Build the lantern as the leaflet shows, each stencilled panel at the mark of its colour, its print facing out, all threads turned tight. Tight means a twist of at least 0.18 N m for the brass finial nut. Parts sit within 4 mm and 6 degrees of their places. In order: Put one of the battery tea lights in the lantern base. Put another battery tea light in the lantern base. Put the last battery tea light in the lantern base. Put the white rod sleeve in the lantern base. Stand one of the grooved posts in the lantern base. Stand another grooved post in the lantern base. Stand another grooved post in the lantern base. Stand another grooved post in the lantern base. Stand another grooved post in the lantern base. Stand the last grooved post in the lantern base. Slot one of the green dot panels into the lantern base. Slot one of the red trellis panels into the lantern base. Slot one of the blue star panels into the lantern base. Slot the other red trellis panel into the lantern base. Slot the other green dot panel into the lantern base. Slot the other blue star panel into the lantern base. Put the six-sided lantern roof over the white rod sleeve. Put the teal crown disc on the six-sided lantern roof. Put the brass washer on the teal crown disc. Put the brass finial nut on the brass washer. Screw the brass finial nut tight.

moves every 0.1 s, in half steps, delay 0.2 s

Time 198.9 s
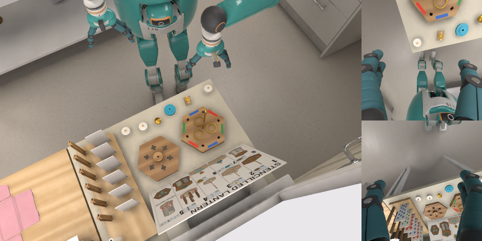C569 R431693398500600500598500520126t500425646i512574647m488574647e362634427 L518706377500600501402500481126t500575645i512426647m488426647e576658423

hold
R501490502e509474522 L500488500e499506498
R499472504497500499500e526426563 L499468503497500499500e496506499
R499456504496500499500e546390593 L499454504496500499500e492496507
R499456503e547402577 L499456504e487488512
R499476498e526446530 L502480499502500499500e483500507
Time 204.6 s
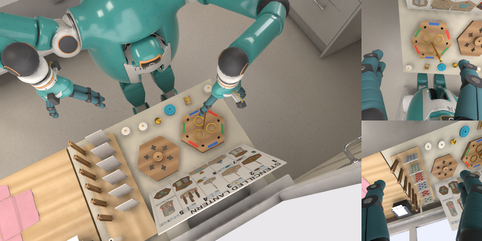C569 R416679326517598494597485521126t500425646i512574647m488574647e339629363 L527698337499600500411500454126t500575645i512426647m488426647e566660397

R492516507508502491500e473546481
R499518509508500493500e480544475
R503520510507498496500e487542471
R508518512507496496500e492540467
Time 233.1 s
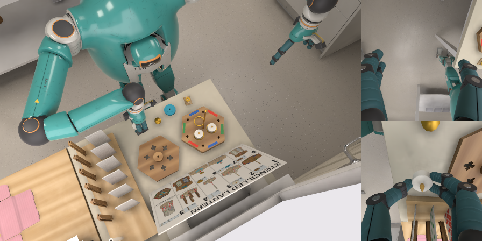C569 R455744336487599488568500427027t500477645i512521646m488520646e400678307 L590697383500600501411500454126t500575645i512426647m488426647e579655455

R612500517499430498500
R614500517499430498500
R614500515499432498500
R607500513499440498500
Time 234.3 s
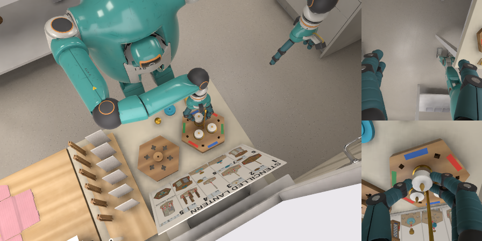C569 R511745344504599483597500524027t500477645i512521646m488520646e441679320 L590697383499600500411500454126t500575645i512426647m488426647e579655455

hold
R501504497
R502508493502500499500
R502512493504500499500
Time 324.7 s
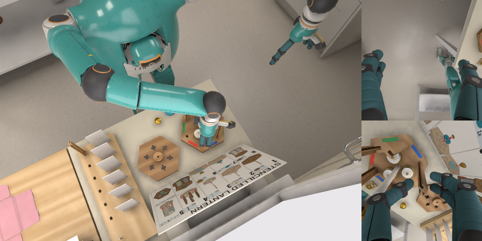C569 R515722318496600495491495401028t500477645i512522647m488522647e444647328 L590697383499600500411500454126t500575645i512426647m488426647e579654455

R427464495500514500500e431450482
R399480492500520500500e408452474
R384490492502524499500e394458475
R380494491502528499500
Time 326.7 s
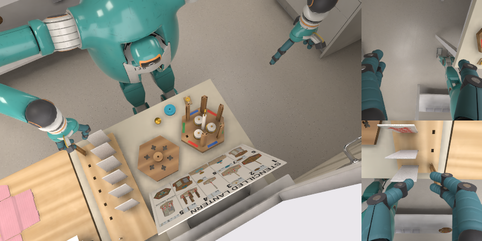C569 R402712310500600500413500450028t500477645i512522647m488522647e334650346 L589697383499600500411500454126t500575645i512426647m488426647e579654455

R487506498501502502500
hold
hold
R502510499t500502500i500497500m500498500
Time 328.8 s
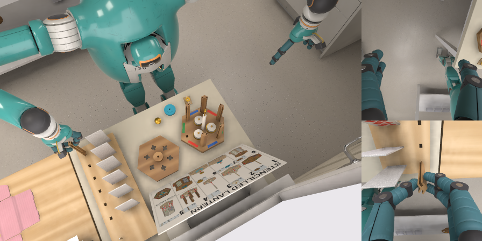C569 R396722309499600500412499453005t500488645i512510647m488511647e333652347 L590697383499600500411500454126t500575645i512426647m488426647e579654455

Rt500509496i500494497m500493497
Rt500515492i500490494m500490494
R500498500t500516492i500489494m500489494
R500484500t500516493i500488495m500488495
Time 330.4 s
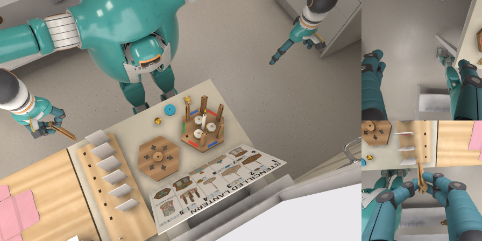C569 R407673312499600499412498453001t500490645i512508647m488509647e346636341 L589697383500600501411500454126t500575645i512426647m488426647e579654455

R621502519
R622502521e598448478
R622500521e603454482
R622500521497500499500e608464485
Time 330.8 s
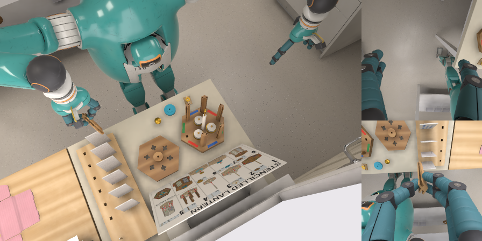C569 R434672316497600499412497452001t500490645i512509647m488509647e367624333 L589697383500600501411500454126t500575645i512426647m488426647e579654455

R619504519e609476487
R619500519e614480496
R619502519500500500500e615488500
R620500521e618494507
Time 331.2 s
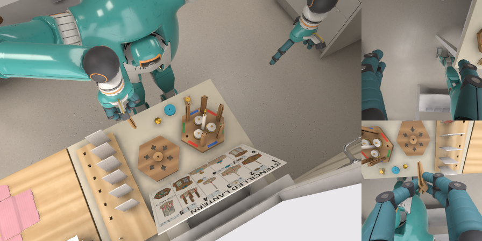C569 R461672321497600498412496452001t500490645i512509647m488509647e392617331 L590697383500600500411500454126t500575645i512426647m488426647e579654455

R617500520e614496517
R608532519500500500500
R595550516
R562582510497500499500
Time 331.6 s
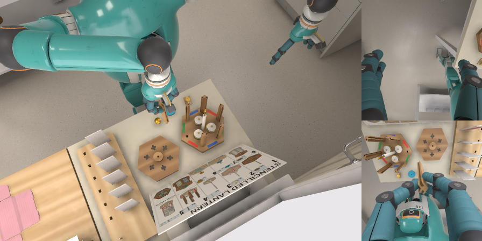C569 R487674326496600499412496452001t500490645i512509647m488509647e418618333 L590697383499600501411500454126t500575645i512426647m488426647e579654455

R528608504
R506614500
R499606498500500500500e513532481
R500592500
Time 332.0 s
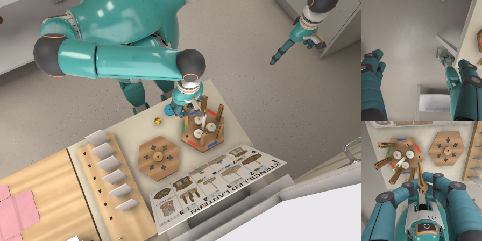C569 R499694328495600498412495452001t500490645i512508647m488509647e427627330 L590697383499600500411500454126t500575645i512426647m488426647e579654455

R500574500
R498552501
R498532501
R500514500
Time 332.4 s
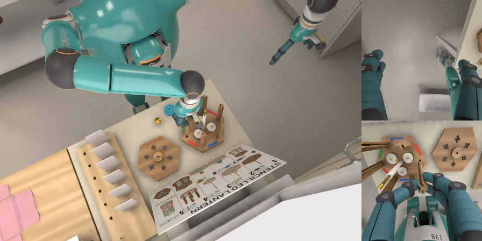C569 R499711328495600498412495453001t500490645i512508647m488509647e430631328 L590697383499600500411500454126t500575645i512426647m488426647e579654455

R500506500
hold
hold
hold
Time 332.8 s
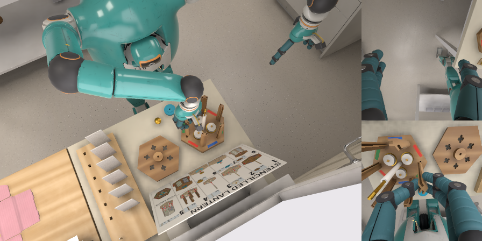C569 R499715328495600498412495453001t500490645i512508647m488509647e431633327 L590697383499600500411500454126t500575645i512426647m488426647e579654455

R500502500
R502506499499500503500
R500510500
R499512498499498503500
R499512498t500514493m500487493
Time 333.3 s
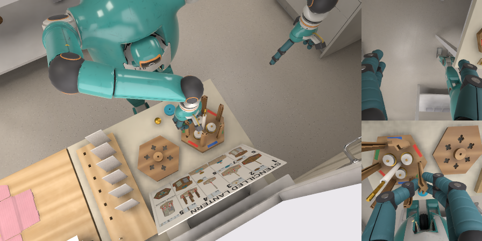C569 R499716327494600497412494453001t500490645i512508647m488509647e431634327 L590697383499600500411500454126t500575645i512426647m488426647e579654455

R500510500
R500510500
R500512500
R500500500
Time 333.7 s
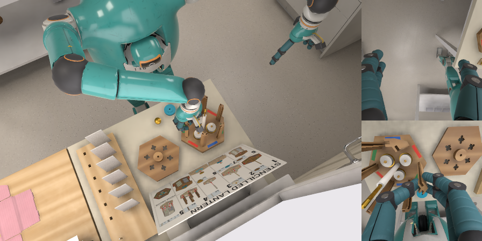C569 R499719327494600497413493452001t500490645i512508647m488508646e432635327 L590697383499600500411500454126t500575645i512426647m488426647e579654455

hold
hold
hold
hold
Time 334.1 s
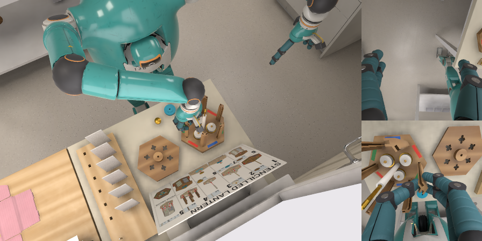C569 R499719327494600497413493452001t500490645i512508647m488508646e432635327 L590697383499600501411500454126t500575645i512426647m488426647e579654455

hold
R500496500
R500492500
R500492500
hold
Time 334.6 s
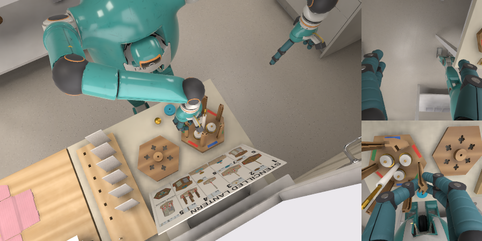C569 R499718327494600497413493452001t500490645i512508647m488508646e432635327 L590697383499600500411500454126t500575645i512426647m488426647e579654455

Ri500487494m500488495
hold
hold
hold
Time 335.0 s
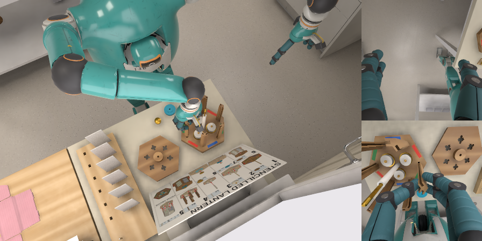C569 R499718327494600497413493452001t500490645i512508647m488509646e432635327 L590697383499600500411500454126t500575645i512426647m488426647e579654455

R500500500499498498500
R500502500499498496500
R500502500497498497500
R500504500
R500508500
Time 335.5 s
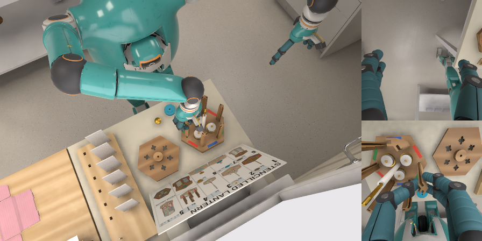C569 R499718327495600496413494451001t500490645i512508647m488509646e431634327 L590697383499600500411500454126t500575645i512426647m488426647e579654455

R500512500
R500512500
R500512500
R500512500
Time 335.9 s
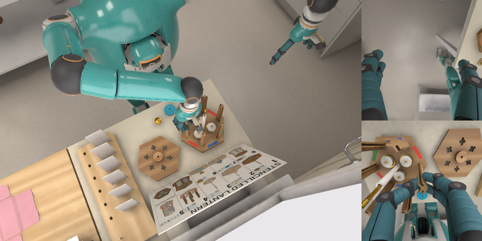C569 R499720327496600495413494451001t500490645i512508647m488509646e432635326 L590697383499600500411500454126t500575645i512426647m488426647e579654455

R500512500
R500512500
R500508500
R500504500
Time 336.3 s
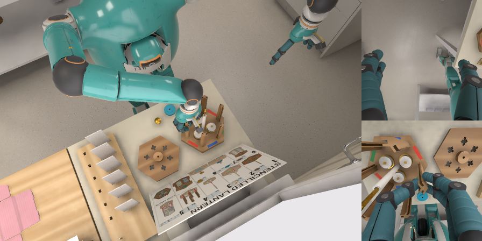C569 R499722327496600495413494451001t500490645i512508647m488509646e432636326 L590697383499600500411500454126t500575645i512426647m488426647e579654455

R500500500
hold
hold
hold
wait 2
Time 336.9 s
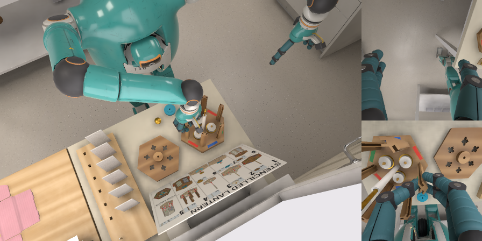C569 R499722327496600495413494451002t500490645i512509647m488509647e432636326 L590697383499600500411500454126t500575645i512426647m488426647e579654455

Rt500507497i500493497m500494498
Rt500501500i500499500m500499500
Rt500499500i500502500m500501500
Rt500498500i500503500m500503500
Rt500496499i500504499m500504499
Rt500492500i500509500m500508500
Rt500491500i500509500m500508500
Ri500506500
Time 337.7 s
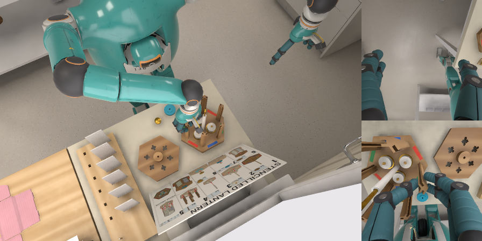C569 R499723327496600495413494451009t500487645i512512646m488512646e432636326 L590697383499600500411500454126t500575645i512426647m488426647e579654455

Rt500497500
hold
Rm500501500
hold
R500490500
R500474500
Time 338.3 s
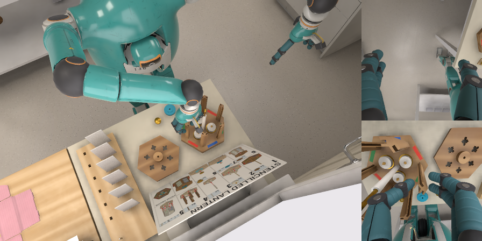C569 R499723327496600495413494451024t500479645i512520646m488520646e432636326 L590697383499600500411500454126t500575645i512426647m488426647e579654455

R490462488500494500500
R473456467500484500500
R452464442502468499500
R434480416502452499500
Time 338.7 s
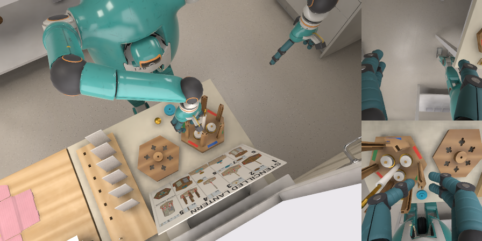C569 R498716325496600495415494448024t500479645i512520646m488520647e427634325 L590697383499600500411500454126t500575645i512426647m488426647e579654455

R423492402502440499500
R421496401500432500500e418520471
R422500403501428502500e424522478
R422500403501424502500e431528480
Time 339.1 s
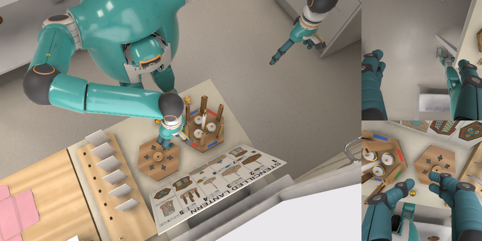C569 R483712307499600495441495419024t500479645i512520646m488520647e409637318 L589697383499600500411500454126t500575645i512426647m488426647e579654455

R421502401501424502500e436530484
R423500400500424500500e446530488
R424504404501428502500e457530490
R427510408501436502500e470530491
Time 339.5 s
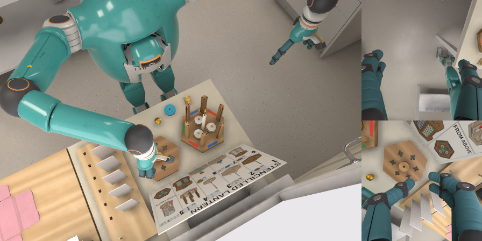C569 R468712287500600496487496401024t500479645i512520646m488520647e398642315 L590697383499600500411500454126t500575645i512426647m488426647e579654455

R436510417500448500500
R448514433500460500500
R462520453499472503500
R480524475498484501500
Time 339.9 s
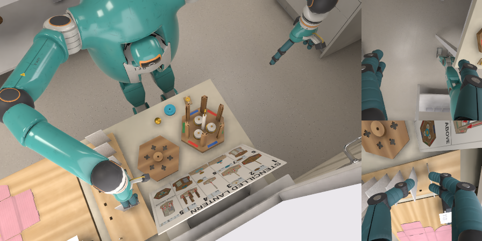C569 R451714265502600498537497407024t500479645i512520646m488520647e390650312 L590697383499600500411500454126t500575645i512426647m488426647e579654455

R493520490498492501500
hold
R500502500500500500500
hold
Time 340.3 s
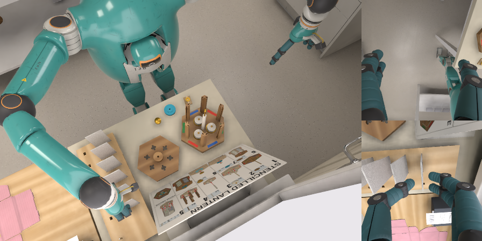C569 R446718260502600497547497412024t500479645i512520646m488520647e389653311 L590697383499600500411500454126t500575645i512426647m488426647e579654455

hold
R503510501m500499500
R504520501t500504499i500496499m500496499
R504528501503500501500t500502500i500497500m500497500
R504530499t500503499i500498499m500498499
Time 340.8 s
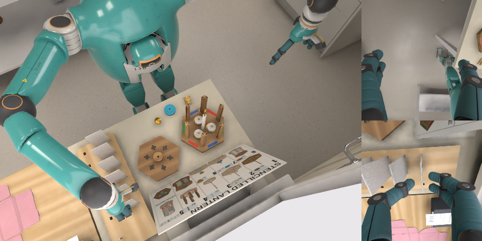C569 R447720260502600497547497412022t500479645i512519646m488519646e390654311 L590697383499600500411500454126t500575645i512426647m488426647e579654455

R502526499t500508497i500494498m500494498
R500518500t500500501i500500501m500499500
R500510500t500504499i500496499m500496499
Rt500498502i500501501m500502501
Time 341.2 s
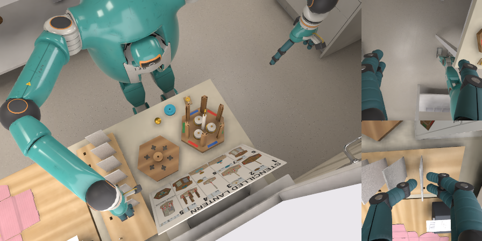C569 R447726260501600498547498412012t500485643i512515645m488514645e391656310 L590697383499600500411500454126t500575645i512426647m488426647e579654455

Rt500503500i500498500m500499500
Rt500497501i500502501m500503501
Rt500502501i500498501m500498501
Rt500503501i500497501m500497501
Ri500496500
Rt500505500i500495500m500495500
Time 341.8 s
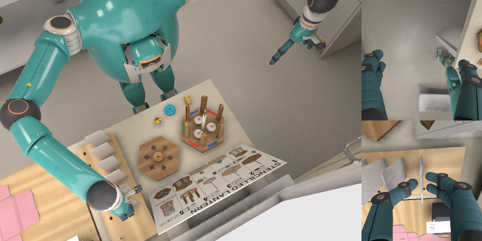C569 R447726260502600498547498412013t500485645i512514647m488515646e391657310 L590697383499600500411500454126t500575645i512426647m488426647e579654455

Rt500505500i500495500m500495500
Rt500505500i500495500m500495500
R500498500t500505500i500494500m500495500
R500484500t500501499i500498499m500499499
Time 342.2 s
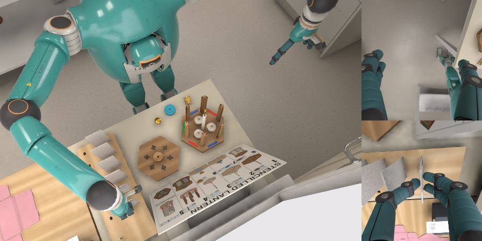C569 R447726260502600498547498412002t500491646i512509647m488510647e391657310 L590697383499600500411500454126t500575645i512426647m488426647e579654455

R500464500500502500500t500504497i500496498m500497498
R500440500500510500500t500508496i500494497m500495497
R503420503500518500500t500509496i500494497m500494497e505460511
R511400507500530500500e513450515
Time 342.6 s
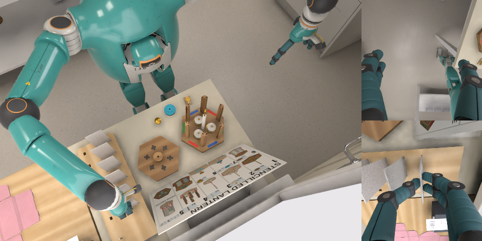C569 R447721260501600498546498411000t500491645i512508647m488508646e390654311 L590697383499600500411500454126t500575645i512426647m488426647e579654455

R519388515500540500500i500494497
R537394530500546500500
R554406544500552500500m500494498
R568428558501556502500
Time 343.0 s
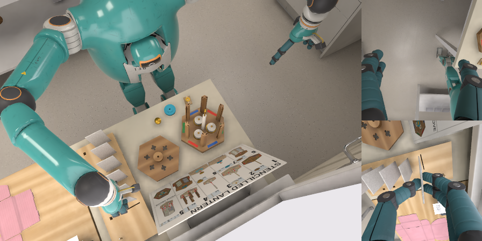C569 R449702262501600498526497404000t500492645i512507647m488508646e393645314 L590697383499600501411500454126t500575645i512426647m488426647e579654455

R582450567499558503500
R590472573498560501500e557466522
R593488576500562500500e562470525
R593496578500562500500
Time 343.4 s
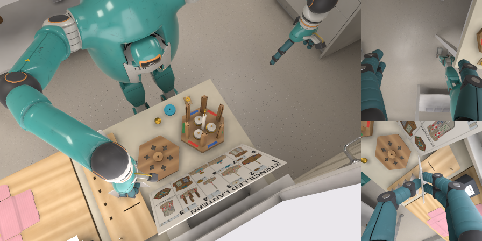C569 R466684276499600497479497402000t500492645i512507646m488508646e406634319 L590697383499600501411500454126t500575645i512426647m488426647e579654455

R595500577500564500500
R593498576500564500500
R593500578500564500500
R593500578500562500500
